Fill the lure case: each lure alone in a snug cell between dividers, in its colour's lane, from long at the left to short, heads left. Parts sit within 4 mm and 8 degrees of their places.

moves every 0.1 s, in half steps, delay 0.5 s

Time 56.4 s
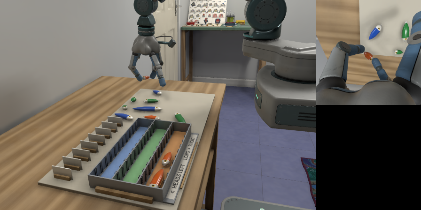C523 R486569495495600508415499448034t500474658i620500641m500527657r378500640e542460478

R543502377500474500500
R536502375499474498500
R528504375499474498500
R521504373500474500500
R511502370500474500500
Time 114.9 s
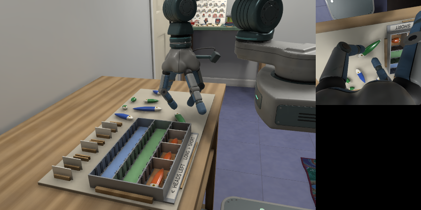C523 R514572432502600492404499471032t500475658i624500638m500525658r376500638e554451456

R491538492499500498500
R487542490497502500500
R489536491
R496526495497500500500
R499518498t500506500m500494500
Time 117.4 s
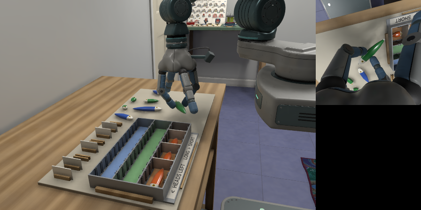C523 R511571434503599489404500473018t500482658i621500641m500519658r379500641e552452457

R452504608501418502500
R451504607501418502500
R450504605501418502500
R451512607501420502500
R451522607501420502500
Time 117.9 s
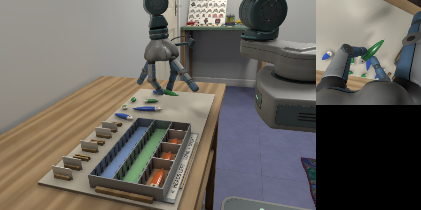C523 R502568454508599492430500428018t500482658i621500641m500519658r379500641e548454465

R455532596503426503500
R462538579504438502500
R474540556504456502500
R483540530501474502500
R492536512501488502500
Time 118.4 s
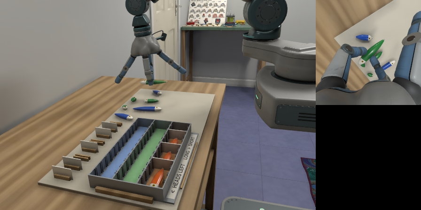C523 R488570486512599499505499400018t500482658i621500641m500519658r379500641e539462475

R495526504
R499518498
R499512498
Rt500501500m500498499
Rt500499500m500499500
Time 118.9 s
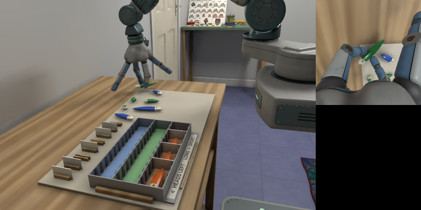C523 R481579502511599504545499411018t500482658i621500641m500519658r379500641e530472482

Rt500498500m500502500
Rt500496500m500505500
Rt500493500i501500499m500508500r499500499
Rt500495500i502500498m500506500r498500498
Rm500503500
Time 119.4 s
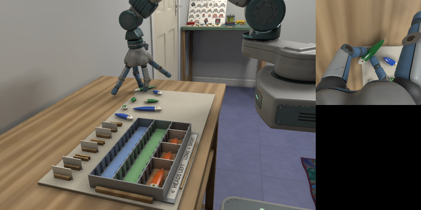C523 R481582502510599505546500411018t500482658i621500641m500519658r379500641e529474482

Ri502500498r498500498
hold
hold
R500488500i501500499
R500476500t500495500m500505500e516492500
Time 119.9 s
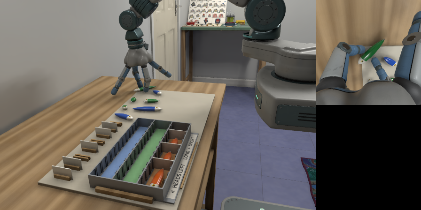C523 R481582502510599505546500411032t500475658i622500640m500526658r378500640e529474482

R502472499500506500500t500483500m500517500
R501476502500512500500t500472500m500528500
R500488503498522501500t500468499m500533499
R503498503500530503500t500477499
R505502503500536503500m500514499
R503502503500540503500
R503502503498540504500
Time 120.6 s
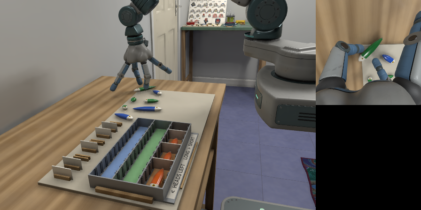C523 R481578502510599505544500410044t500469658i624500638m500531658r377500639e531473482

R504502505498540504500
R504502505500542503500
R503502503500540503500
R503502503500540503500
R505502503500540503500
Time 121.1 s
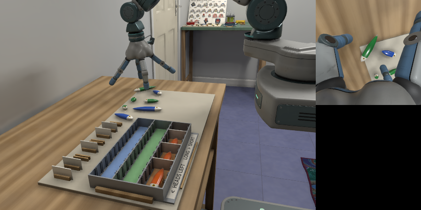C523 R481576502509600502518500402109t500436657i624500638m500564657r376500639e532471483

R504502505500540503500
R504502505501540502500
R505502503501542502500
R504502502503542503500
R503502503503540503500
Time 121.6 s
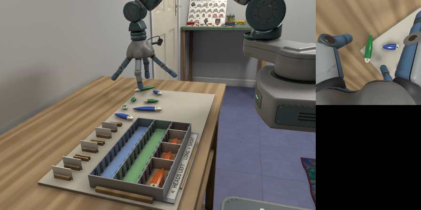C523 R482576503506600499480500402109t500436657i624500638m500564657r376500639e534470485

R503502503501540502500
R504502505501540502500
R505502503501540502500
R504504502503538503500
R501506502503532503500
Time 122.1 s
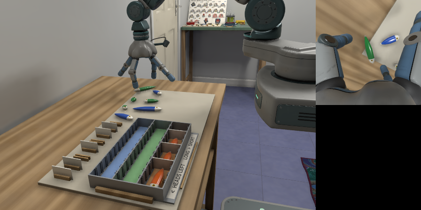C523 R483576504503600498445500417109t500436657i624500638m500564657r376500639e535468485

R501506502501522502500
R501506502500514500500
R501506502500508500500
hold
hold
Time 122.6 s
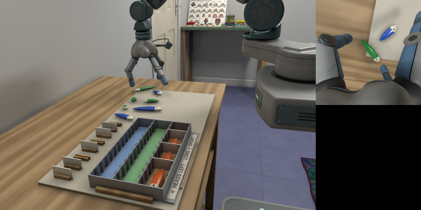C523 R484576505501600499418500442109t500436657i624500638m500564657r376500639e536467485

hold
R494518490
R487532482
R489532483
R495522494t500505500m500495500
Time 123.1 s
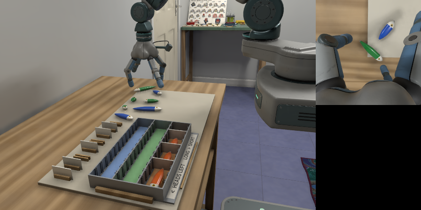C523 R484577505500600500412500453109t500436657i624500638m500564657r376500639e536467485

R500512500
R500508500t500505500m500495500
R500504500t500501500m500499500
Rt500501500i499500501m500498500
Rr501500501
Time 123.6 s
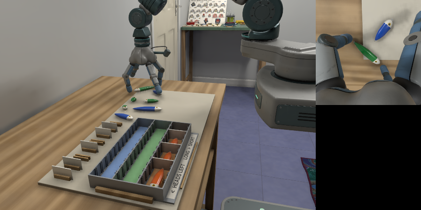C523 R482582503500600500412500453110t500436657i624500638m500564657r376500639e533469484

Ri498500501
Rt500502500i499500501
Ri498500502r501500501
Ri498500502
R500494500t500501500e508500501
R500480500i500500499
R503462495i501500499
R507446484500498500500i499500500
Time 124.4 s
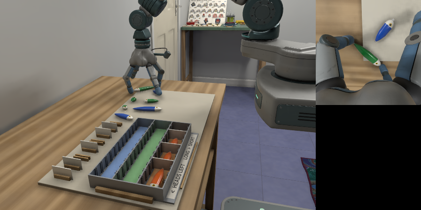C523 R482583503500600500412500453100t500441657i622500640m500560657r377500639e532470485

R516444463500494500500i499500501
R528454437500488500500
R535472411499484498500
R536488394499480498500
R534500382499480498500
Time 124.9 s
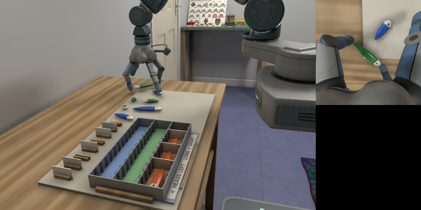C523 R483579502500600500412500453100t500441657i621500641m500560657r378500640e535468484

R532502379499480498500
R526502379499480498500
R519502377500478500500
R515502375500478500500
R509502374499480498500
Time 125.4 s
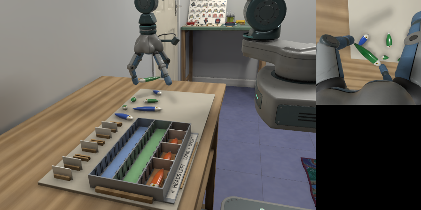C523 R490568484499600500418499443100t500441657i620500642m500560657r378500640e545458474

R504502374499480498500
R499504375499478498500e482508447
R494502375500478500500
R489502378500480500500
R485502377499480498500
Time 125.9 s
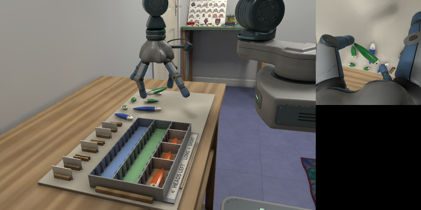C523 R496568452499600501430500428100t500441657i620500642m500560657r378500640e547453460

R479502376497478500500
R478502377498478501500
R473504379498480501500
R473510384500480500500
R471516394500482500500
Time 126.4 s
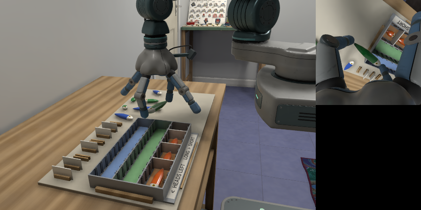C523 R496568422500600501443500418100t500441657i620500642m500560657r378500640e541455445

R476520416498486501500
R484518443498490501500
R491512471498494501500
hold
R499504498
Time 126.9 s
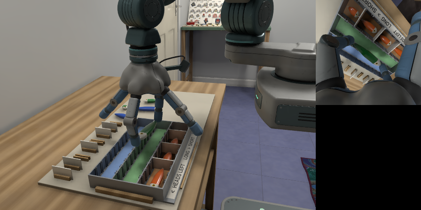C523 R489569386500600501462501408100t500441657i620500642m500560657r378500640e532461424

hold
hold
hold
hold
R500502503
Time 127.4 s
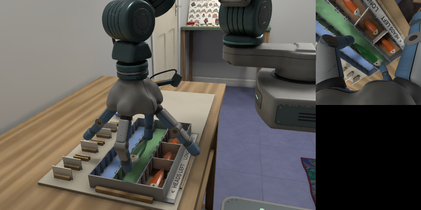C523 R485573373500600500469501405100t500441657i620500642m500560657r378500640e527466414

hold
hold
hold
R500514500t500502500i499500501m500497500r501500501
R500526500i498500502m500496500
R500534500i497500502r502500501
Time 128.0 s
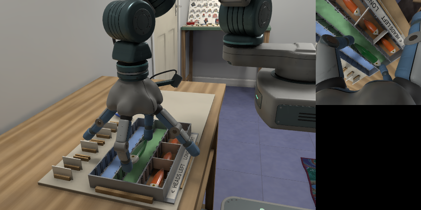C523 R485573373500600500469500405100t500441657i620500642m500560657r378500640e527466414

R500532500t500502500i499500501r502500501
R501528502r502500502
R500520500i498500501r504500503
R500512500i500500499
R500508500i501500499m500497500r502500501
Rt500501500i501500499m500499500r498500499
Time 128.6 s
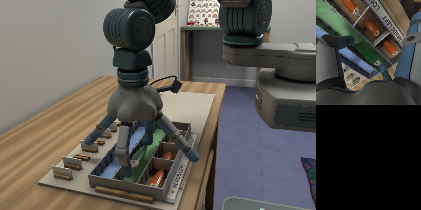C523 R485576373500600500469500405099t500441657i619500643m500559657r379500641e525468413

Rt500499500i498500502m500501500r497500498
Rt500496500i499500501m500503500
Rt500495500m500504500
Ri503500498r499500499
R500502500500498500500i505500496r497500497
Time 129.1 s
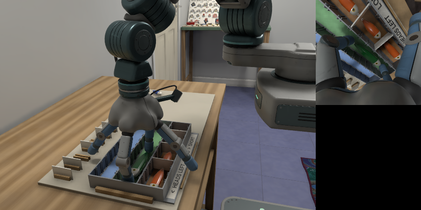C523 R485581373500600500469500405099t500441657i617500644m500559658r384500644e524470411

Ri505500496r496500497
R500500500i504500497
R500488500r498500498
R500476500t500506500i502500498m500494500r498500498
R501472504498500501500t500512500m500488500
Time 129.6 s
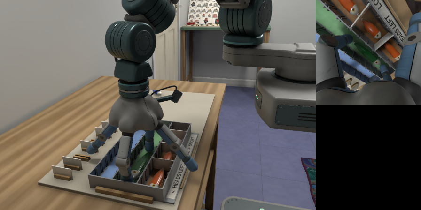C523 R485581373500600500469500405107t500437657i618500644m500563658r381500642e524470411

R499474508496500501500t500512500m500488500
R496486511493500501500t500512500m500488500e508492528
R495496512491500502500t500501500m500498500e506498529
R498502513493500504500t500502500i499500501m500496500r502500501
R498502513493500504500t500505500i500500499m500495500r500500499
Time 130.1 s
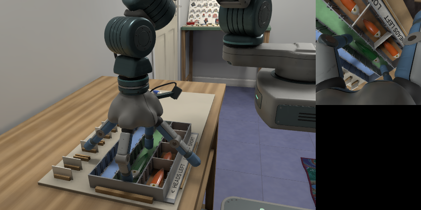C523 R485579373500600500470500405106t500437657i623500639m500563658r377500639e525468412

R496502511493500501500t500505500r500500499
R496502508t500501500i501500499m500499500r499500499
R498502504t500502499i499500501m500496499r500500501
R500502500498500501500t500501500i501500500m500499500r499500500
Rt500503500i498500502m500496499r502500502
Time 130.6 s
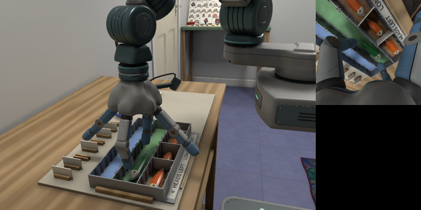C523 R485575376498600494470494405081t500450657i624500638m500550658r376500638e527466419

Ri496500504r504500504
R500502500t500501500i500500499m500499500r500500499
R504510499
R514522498
R517528496m500501500
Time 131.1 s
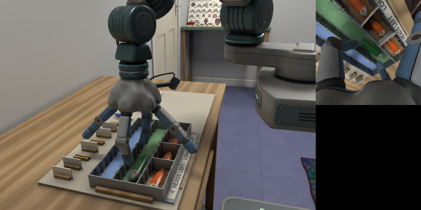C523 R484575377497600491470490405070t500455657i623500638m500544657r376500638e527466421

R510524497
R502514496
R497506490
R494502484
R493504482
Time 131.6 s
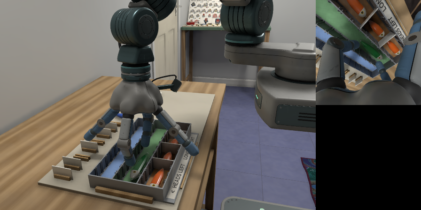C523 R485576377497600491470490405067t500457657i623500639m500543657r376500639e527466421

R493504482
R495502481
R497502484
R497502490
R498502494
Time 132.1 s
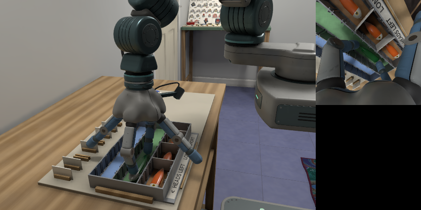C523 R486580374497600491470490405068t500457657i624500638m500544657r376500638e526468418

R499498498t500499500
R500492500
R500484500
R494478502
R484476506t500501500
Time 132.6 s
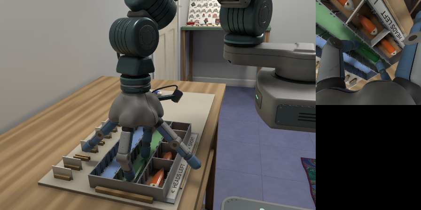C523 R485580370497600491470490405068t500456657i624500638m500544657r376500638e525469415

R482484507
R490494503
R497500500
hold
hold
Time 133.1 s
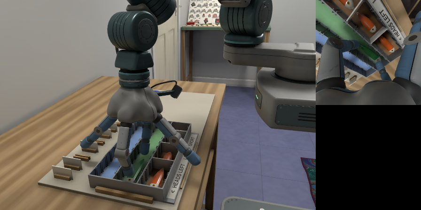C523 R484576370497600491470490405069t500456657i624500638m500544657r376500638e526467416

R500490506
R500476513t500506500m500495500
R503472534502498499500t500512500m500489500
R503478560502494499500t500512500m500489500
R504488588503492500500t500512500m500489500
